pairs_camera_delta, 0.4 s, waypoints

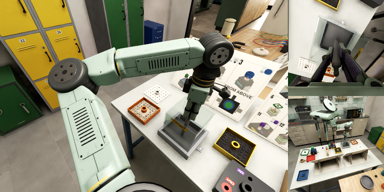R 173 62 508, 0 72 69, -42 63 -66, 14. Base. Head 0 44. Camera 556, 0 -73 -69

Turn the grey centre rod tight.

position x=+0 y=+0 z=-1 rotation rx=+0.1 ry=+35.6 rz=+33.9 grip=-4 | base forward=+0 left=+0 turn_left=+0.0
